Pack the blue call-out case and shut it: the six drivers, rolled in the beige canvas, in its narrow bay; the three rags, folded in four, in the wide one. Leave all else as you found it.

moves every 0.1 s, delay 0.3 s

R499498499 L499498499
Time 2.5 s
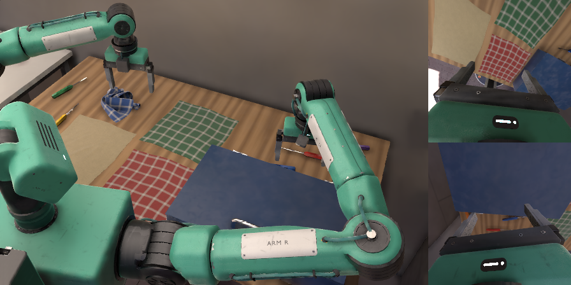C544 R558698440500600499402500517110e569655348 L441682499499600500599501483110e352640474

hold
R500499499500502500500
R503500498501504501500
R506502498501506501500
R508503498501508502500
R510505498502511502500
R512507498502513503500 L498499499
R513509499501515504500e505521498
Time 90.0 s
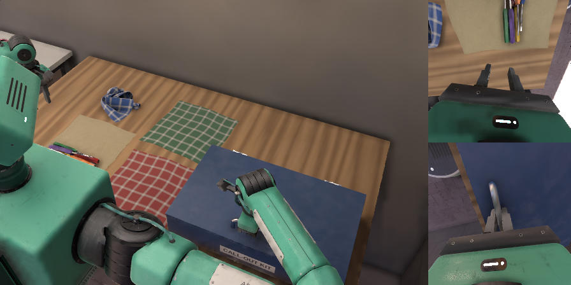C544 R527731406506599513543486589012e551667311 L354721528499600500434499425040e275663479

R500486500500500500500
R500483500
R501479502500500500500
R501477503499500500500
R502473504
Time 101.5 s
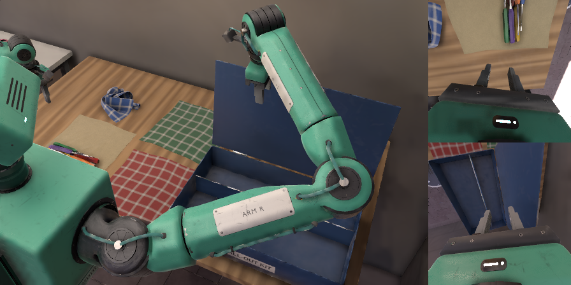C544 R530659457509598518542480588040e556639367 L354721528500600500434499425040e275663479

R474530482494500504500e502507499
R475529482494500504500e502508501
R477526484495499503500
R481521487496499502500
R485516489496500501500
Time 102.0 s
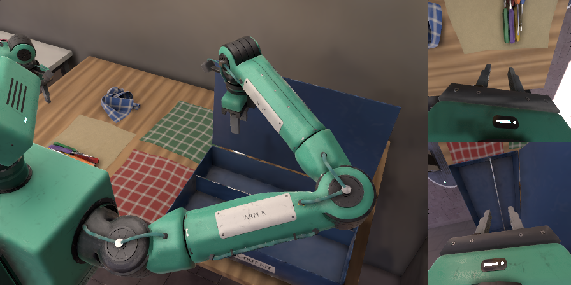C544 R516676448503600507543492590040e558643365 L354721528500600500434499425040e275664479

R489511492497500501500
R494505495
R498501497500500501500
hold
R501498499
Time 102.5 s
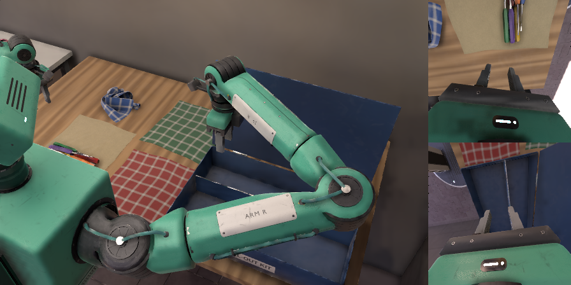C544 R507686442501600500543500590040e559646367 L354721528500600500434499425040e275663479

R500498500 L501498498
R495501501 L505499495500499500500
R490505502 L511500491500498500500
R486510504 L518501487500497500500
R482513507500500500503 L523502483500497500503
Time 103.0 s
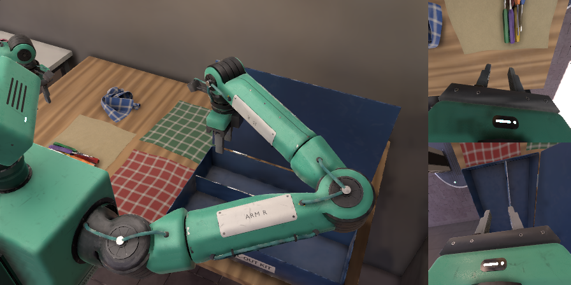C544 R507686442500600500543500590040e559646366 L355721528500600500434499425040e275663479

R476516509e495498524 L529503478500496500500
R472518510e494498527 L534504475500495500500
R471519510e492499530 L536504473500494500500
R471520510 L536503473500494500500
R471520510 L535503473500494499500e524494519
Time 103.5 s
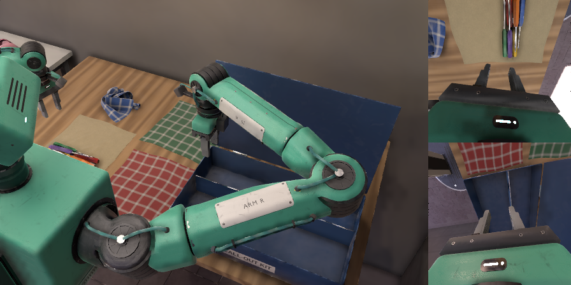C544 R497694447500600500543500590043e557646375 L367723519499600500439499421043e280663483

R471520510500501500503 L535504474500494499503e528494520
R471519510 L536503474500494500500e531498522
R471519510 L536503473500495500500e534501522
R474522509 L536504474500495499500e534498520
R478525508 L535505474500495499500
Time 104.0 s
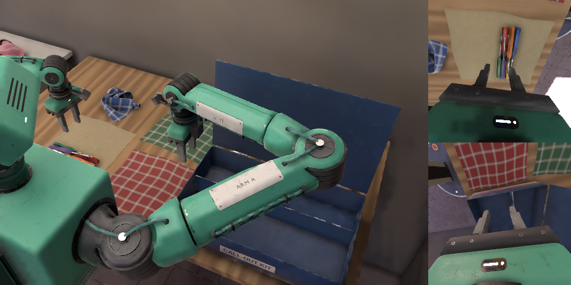C544 R481706453501600499543500590046e552646392 L386726504499600500449500414046e292660493

R485528505 L536507475500496500500
R492532503 L536511476500497500500
R496535501 L536514478
R496536501 L535516479
R496536501e498520508 L534517480e545509512
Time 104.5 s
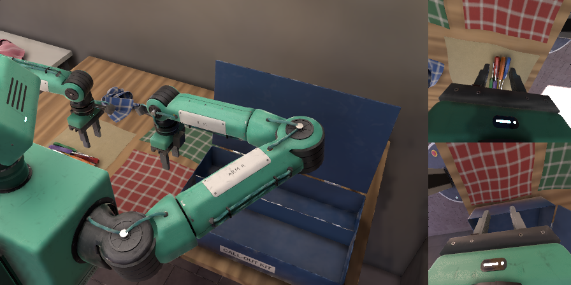C544 R469720458501600499544500590046e546650407 L405730491499600500456500410046e312659504

R497535500e497520508 L532518481e542510509
R498535500e499522506 L525524484e533515506
R498536500e498523506 L517529489
R499531500e498519505 L508530495
R499525499 L502527498
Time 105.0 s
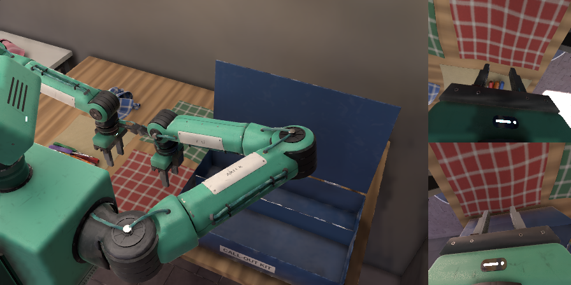C544 R468741459500600499543500590046e545661412 L423740480500600500457500410046e336663510

R499519499 L499523499
R499513499 L499516500
R500506499 L499507500
L499501499
hold
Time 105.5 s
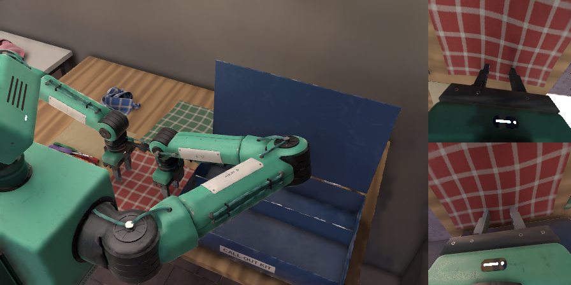C544 R467756459500600500543500590046e543670415 L427756478500600500457500410046e344672511

hold
L500499499
R499499499 L500499498
R499500499 L499500497
R499501499 L499500497
L499501498
R500500499
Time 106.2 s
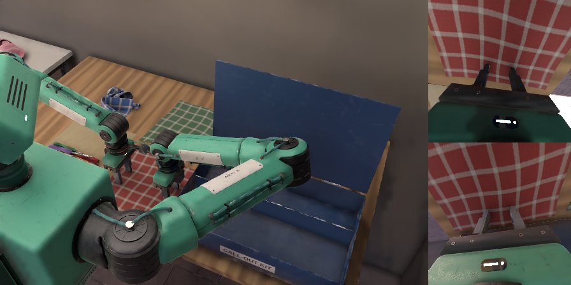C544 R467757459500600500544500590046e543672415 L427757478500600500457500410046e344674511

R500501499 L499500499
L500501500
R499500499
R499501499 L500500499
L499501499
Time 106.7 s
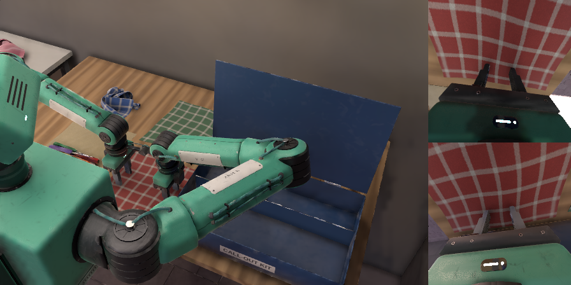C544 R467758459500600500544500590046e543672415 L426758477500600500457500410046e344674511

R500501499
R500501499500500500460 L499500499500500500490
R500501499500500500490 L499501499500500500490
R500500499501500500490 L500501499500500500490
R500500499501500500490 L500500500500500500490
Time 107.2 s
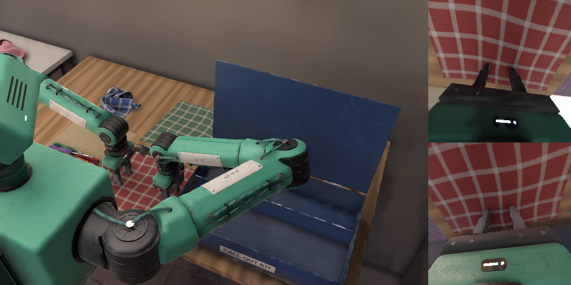C544 R467759458500600500543500590046e543673415 L426759477500600500457500410046e344675511

R500501499500500500490 L500500500500500500490
R500501500500500500490 L499501499500500500490
R500500500500500500490 L499501499500500500491
R500500500500500500492 L499500499500500500492
R500500499500500500493
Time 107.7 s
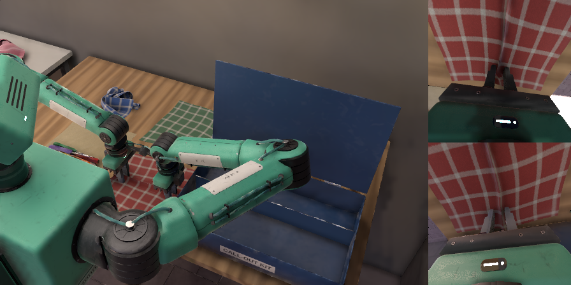C544 R467759458500600500543500590023e543673415 L426759477500600500457500410017e344675511

L500501500500500500495
R500501499
L499500499
hold
R500500499 L499501499
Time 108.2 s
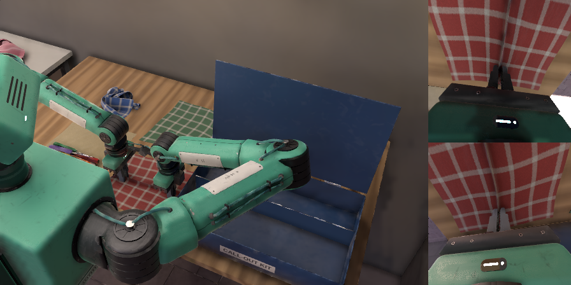C544 R467759459500600500543500590004e543673415 L426759477500600500457500410007e344675511

hold
R500500499500500499495
hold
R500501499500500500500
hold
hold
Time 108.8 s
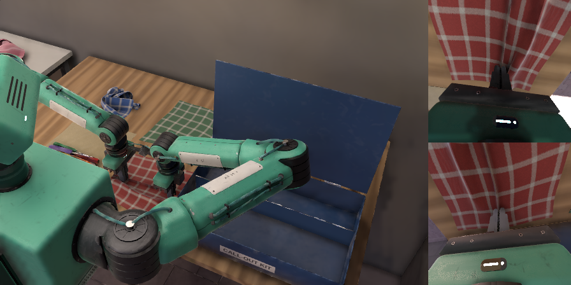C544 R467759459500600500543500590002e543673415 L426759477500600500457500410002e344675511

L499500500
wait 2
R500496499 L499496500
R500491500 L499491501
R500485502 L499485502
R500480503 L499480503
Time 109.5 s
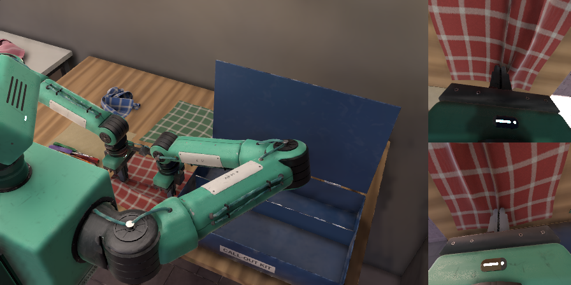C544 R467759459500600500543500590002e543673415 L426759477500600500457500410002e344675511

R500475503 L499475504
R500473504 L500473505
R500473506 L500473506
R501474508 L501474508
R502476510 L503476511
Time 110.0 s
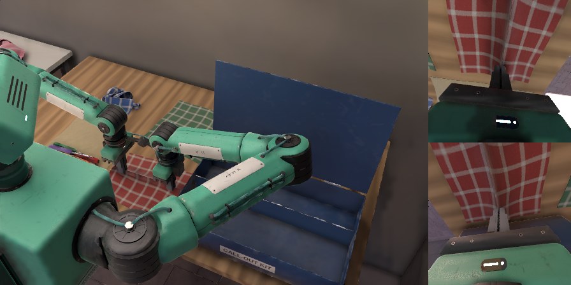C544 R467750460500600500543500590002e544669414 L426749479500600500457500410002e342671511

R504478512 L504478514
R505480516 L504480516
R506481518 L505482519e502490499
R507483519e496492504 L506482520
R507483519 L507483520
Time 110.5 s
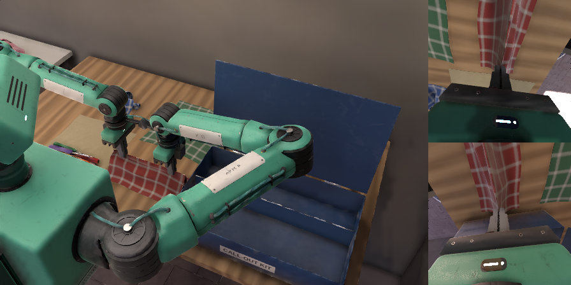C544 R469737466500600500543500590002e543662414 L428736485500600500457500410002e340664511

R506484518 L506484518
R505487515 L505487516
R504490511 L504490512
R503492508 L502492508
R502495504
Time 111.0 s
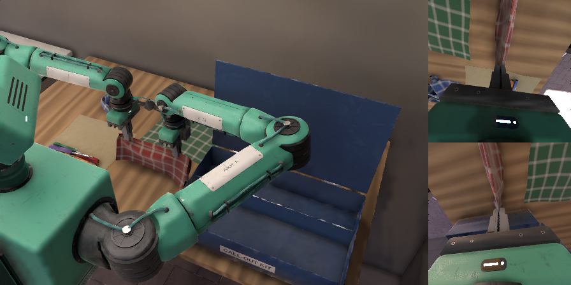C544 R473729477500600500543500590002e542658416 L432728496500600500457500410002e341659510

hold
hold
hold
R499501496501500499500 L499501497501500500500
R498503494502500499500 L497503495502500499500
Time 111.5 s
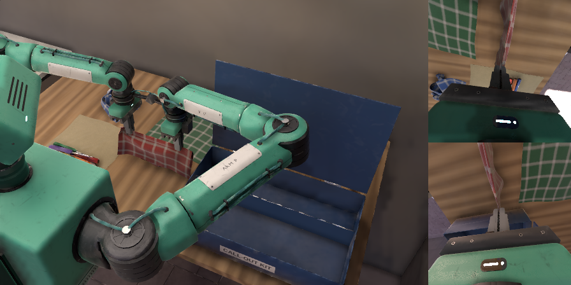C544 R474726480500600500543500590002e541657417 L433726499500600500457500410002e341658510

R496505491503500499500 L496506492503500499500
R495507489504500498500 L495508490504500498500
R495510486505500497500 L494510487505500498500
R493511484506500497500 L492511485506500498500
R492510483507500497500 L492511483507500497500
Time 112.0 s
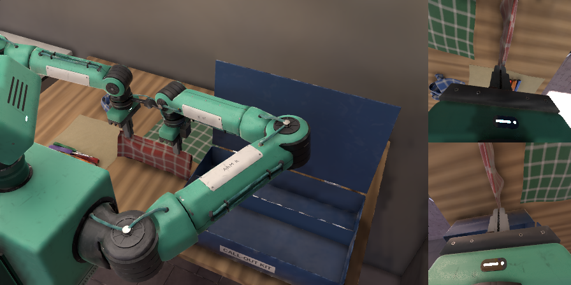C544 R473729478501600503543496590002e541657416 L432728497501600503457504410002e340659510

R492509482507500497500 L492509482508500497500
R492508482507500497500 L492508482508500497500
R493508483508500496500e499502502 L492508483508500497500e501503500
R493509484508500496500e498502504 L492509484507500497500e501503500
R493509484507500496500 L492510484507500497500
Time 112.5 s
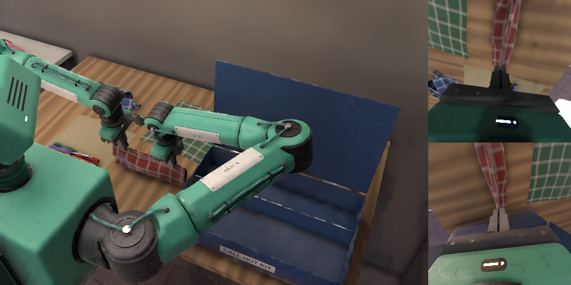C544 R469735469507599515543483589002e543659415 L428735489507598516457517411002e338661510

R493510485507500496500 L493510485508500497500
R494511486508500497500 L493511486508499497500
R495511486508500497500 L494511487508499497500
R495511486507500496500 L494511487508500497500
R494511486507500496500 L493511486508500497500
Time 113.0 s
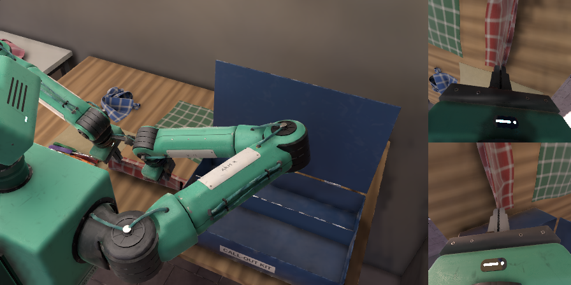C544 R465741461514595529541467585002e541661417 L424741481514595530459533415002e339663510

R493510487508500496500 L493511486508500496500
R494511486508500496500 L493511486508500497500
R494512485507501496500 L493511486508500497500
R494512485507501497500 L493512485507500497500
R493511485507500497500e488519512 L493512485507500497500
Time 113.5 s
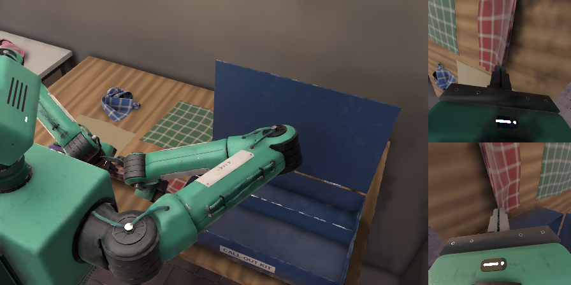C544 R461747454520588543538453580002e538668421 L420747474520588543462547420002e344671511

R494510486506500497500e487516512 L494511487506500498500
R495509488505500497500 L495509489505500498500
R496506491504500498500 L496506491504500498500
R497504494 L497504493503500499500
R499502496501500499500 L498501496
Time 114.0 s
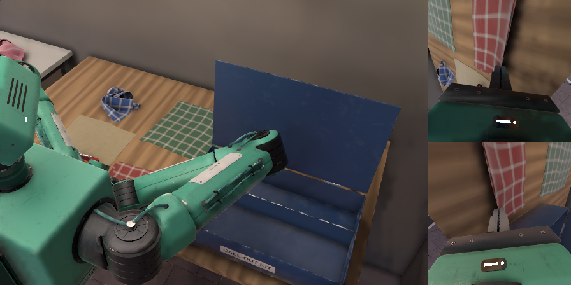C544 R458754447525581553535441573002e531678428 L417754466525581553465559427002e352682510

hold
hold
hold
R500498499500500500516 L499499500500500500516
hold
hold
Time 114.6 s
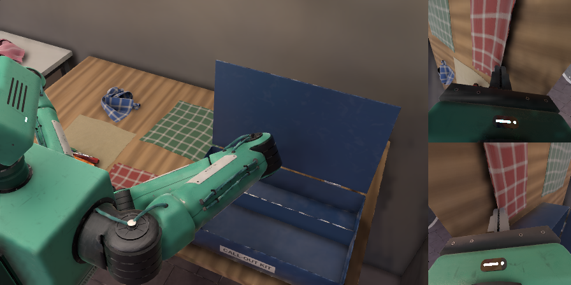C544 R457756445527579556534438571002e528682431 L416756464527579556466562429002e356686510

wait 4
R499499500
hold
hold
hold
R499498498498500501500 L500499498499500501500
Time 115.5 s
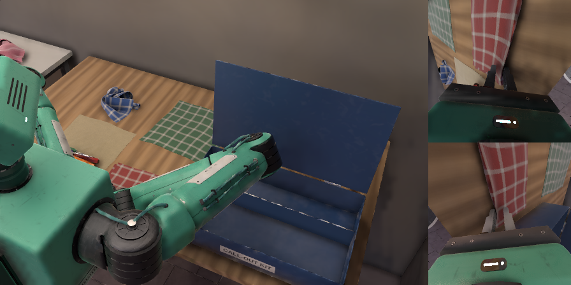C544 R457756445527579556534438571018e528682430 L416756464527579556466562429018e355686510

R498497496496500502500 L499499497498500501500
R498496495494500503500 L499498496497500502500
R497496494492500504503 L498498496495500502500e497493500
R497496493489500505500 L499497496494500502500e494492501
R497495492487500505500 L499496497494500503503
R497490493487500506500 L498496496494500503500
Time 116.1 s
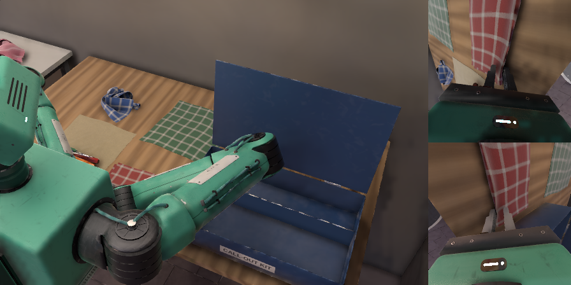C544 R456755444524582551536443574018e530681429 L416756464525580554465559427018e355686510

R497486495487500506504 L498496495494500503500
R498482497487500506500 L498496495494500503500
R499479498487500506500 L498497496493500503500
R499479500488502506500 L498496496493500503500
R499481501491504505503 L499495496494500503500
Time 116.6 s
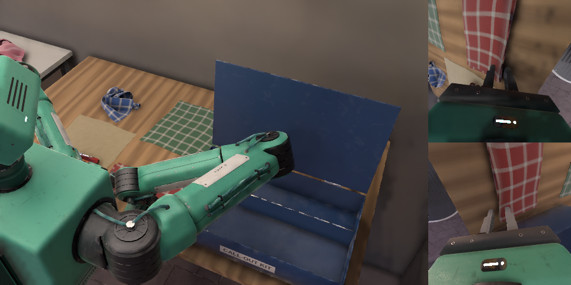C544 R455752441515594531540466585025e536675424 L415755462521587544462549421021e352682510

R498486503495508503500 L499493497494500502500
R496491506498512502500 L499491498493500502503
R494494507499514502500 L499489499493500503500
R495494507499515501503e495499506 L499488499494500503500
R496494506500515501500e494498506 L500487499494500503500
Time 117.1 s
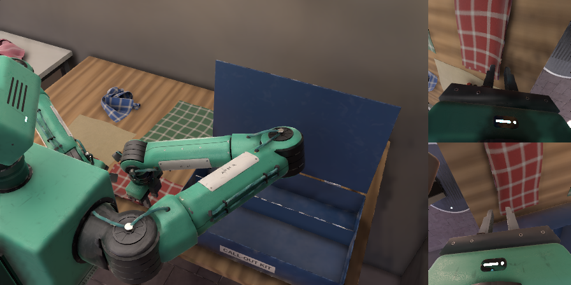C544 R454742441506599513549486586028e540667419 L414753460515593533460537416021e348678511

R495493506500514501500 L500487499493500503500
R495494506500514502500 L500488499493500503500
R496494507500514502504 L500488500494500503503
R496493507500514501500 L498488502495500502500
R496493507499514501500 L496488503495500502500
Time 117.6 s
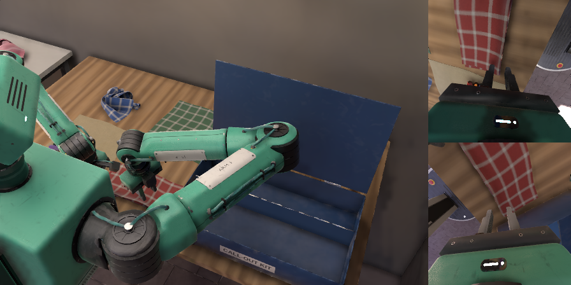C544 R452739446507599509571489570031e537667423 L414747460510597521458523412024e343672511

R495493506499514501500 L492488506
R495494507500514501503 L490488510498500501503e478490497
R495494506500514502500e496500504 L489488511498500501500e476490496
R495493506500515502500 L489488511498500501500e478492495
R495493507500514501500 L489488511
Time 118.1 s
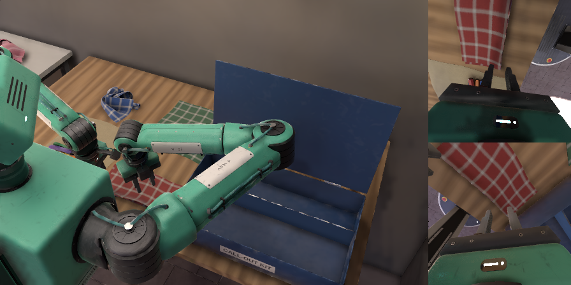C544 R450736450506600506587491548035e535667425 L412741462505599512457513411027e337668510

R495494506500514501503 L489489511499500501504
R496494507500514501500 L489489511498500501500
R496493507500514502500 L489488511498500501500
R496493506499514502500 L489488511498500501500
R495493506499515502504 L489488511499500501504
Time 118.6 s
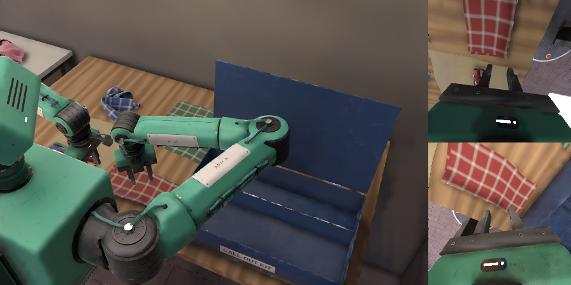C544 R447734454505600504597494523041e533666427 L406735469504600509457510410034e324663508

R495494506500514501500 L489488512499500501500
R496494507500514501500 L489488511498500501500
R496493507500514501500 L489488511
R496493506500514502503 L489489511499500501504
R495493506500514502500 L490489511498500501500
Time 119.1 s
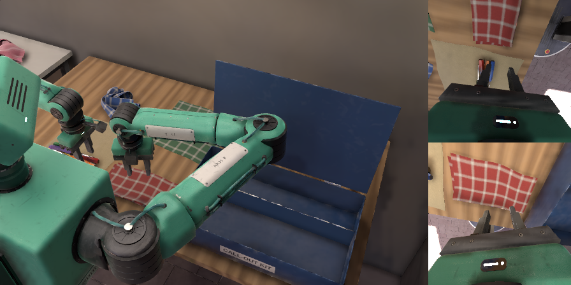C544 R445731458504600502600496496045e531667429 L400730476502600505457506410038e313660504

R496494506500514501500 L490488511
R496494506500512501500 L491489509499500501500
R497495504500510501500 L492491507499500501500
R498496503500508501500 L495493505
R499496502500506501503 L496494503499500500500
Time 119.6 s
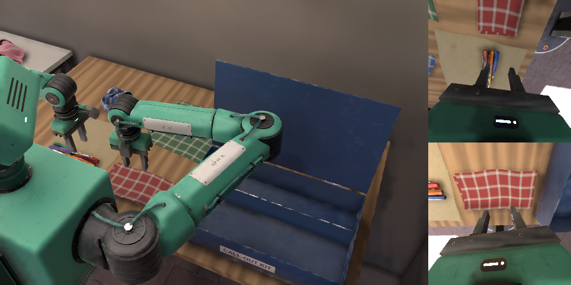C544 R442728463501600501595499469048e529666431 L395724483501600502457502410042e303659500

L498496501
R500498499500501500500 Le501497500
hold
hold
hold
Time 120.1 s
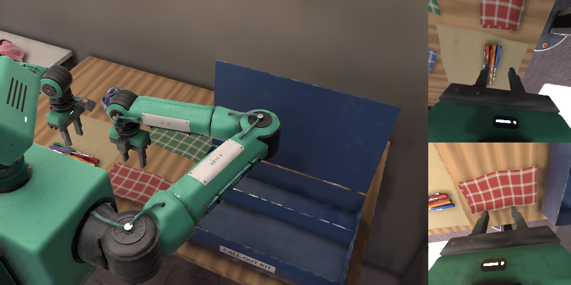C544 R441726465500600500590500457051e528666432 L392722486500600500457500410042e300659497

hold
hold
R501499498
L501498498
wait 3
R501509499
R502522500
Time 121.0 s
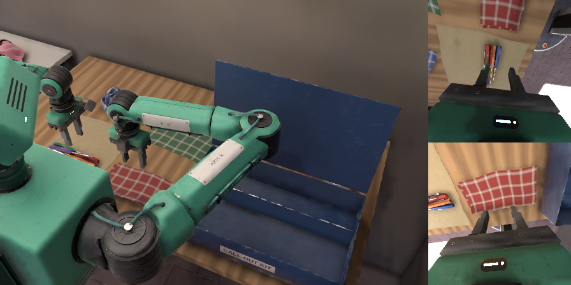C544 R441727465500600500590500457051e528666432 L392721486500600500457500410042e300657497

R503533500e500518500 L501499499e501500501
R503538501 Le502500501
R502541501
R502540501
R502534500
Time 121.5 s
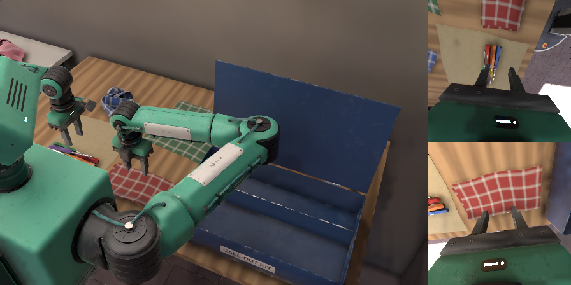C544 R442738465500600500590500457051e528671432 L392722486500600500457500410042e300657497

R501526499
R501513499
R501503499
hold
hold
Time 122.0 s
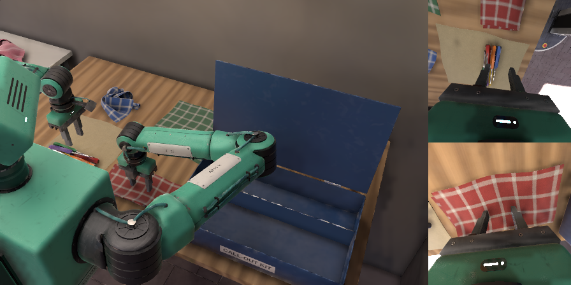C544 R443757466500600500590500457051e527682432 L392722486500600500457500410042e300657497

R500499499
R500500499
R500501499
hold
R500500499
R500501499
R500501499
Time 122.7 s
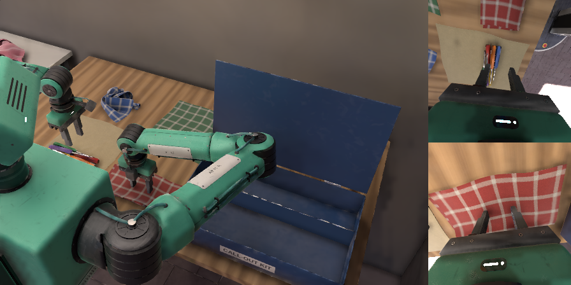C544 R443758466500600500590500457051e527683432 L392722486500600500457500410042e300657497

R501501499
R501501499
R501501499
R501501499500500500490
R501501499500500500490
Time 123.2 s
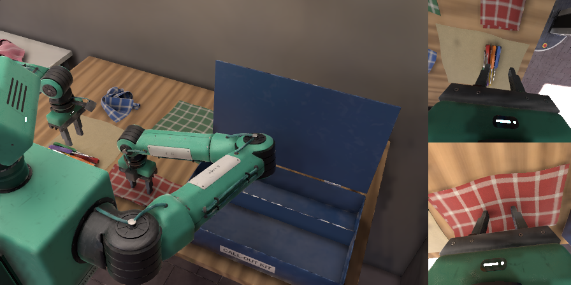C544 R443759466500600500590500457051e527684432 L392722486500600500457500410042e300657497

R501501499500500500493
hold
hold
hold
R500501499500500500490
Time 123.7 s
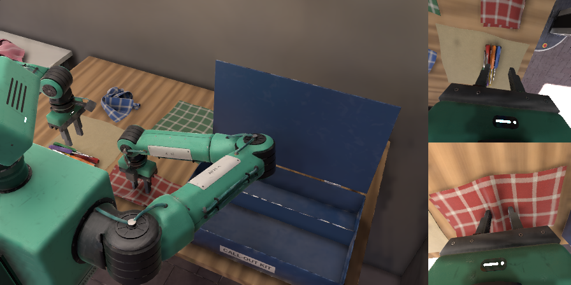C544 R443759466500600500590500457036e527684431 L392722486500600500457500410042e300657497

R500501499500500500490
R501501499500500500493
hold
R501500499
hold
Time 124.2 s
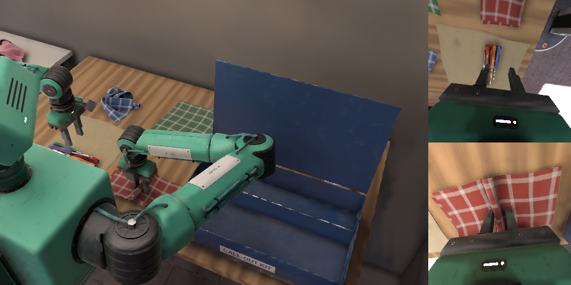C544 R443759466500600500590500457020e527684432 L392722486500600500457500410042e300657497

R501501499500500500490
R500501499500500500490
R501501498500500500494
R501501498500500500494
R501500499500500500495
R501501499500500500495
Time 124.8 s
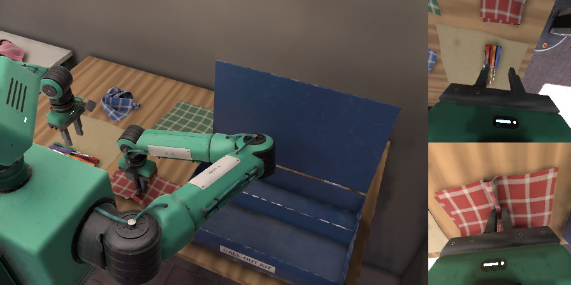C544 R443759466500600500590500457011e527684432 L392722486500600500457500410042e300657497

R501501499500500500495
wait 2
R501496498
R501491498
R501485499
R500480499
R500475498
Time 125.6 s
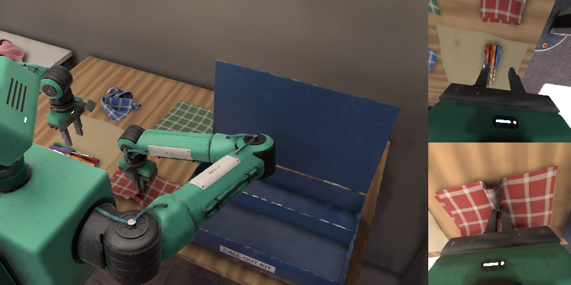C544 R443758466500600500590500457009e527684431 L392722486500600500457500410042e300657497

R500471498
R501469499
R501469499
R500470499
R500470498
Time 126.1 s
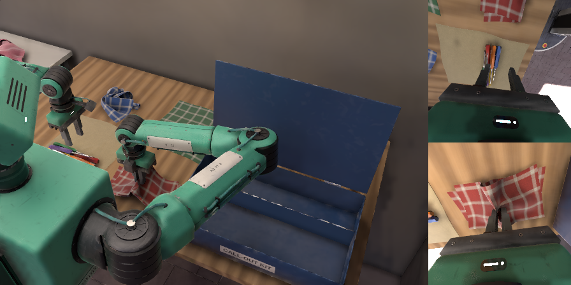C544 R443747466500600500590500457009e528678431 L392722486500600500457500410042e300657497

R501470497e501482499 Le500501501
R503470497
R504471496
R505471494
R506471493
